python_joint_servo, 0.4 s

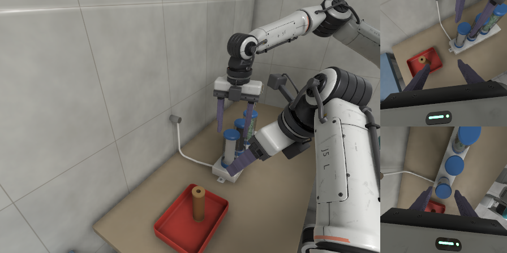R joints 120 3 -121 69 -50 77 137, 516 -6 181, 1 1 -100, -99 -11 -1, 72. L joints 70 51 -48 133 75 -97 -135, 431 154 206, 45 -24 -86, -47 -88 0, 90. Torso joints 299. Base. Camera 372 557 549, 40 -75 -53, -89 -46 -2
right.servo_j([2.102, 0.044, -2.112, 1.201, -0.879, 1.336, 2.395])
right.gripper.move(0.072)
left.servo_j([1.225, 0.886, -0.829, 2.325, 1.317, -1.697, -2.361])
left.gripper.move(0.090)
torso.move(0.299)
base.move(0.000, 0.000, 0.000)

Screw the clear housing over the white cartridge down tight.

right.servo_j([2.240, 0.331, -2.080, 1.560, -0.925, 1.127, 2.461])
right.gripper.move(0.128)
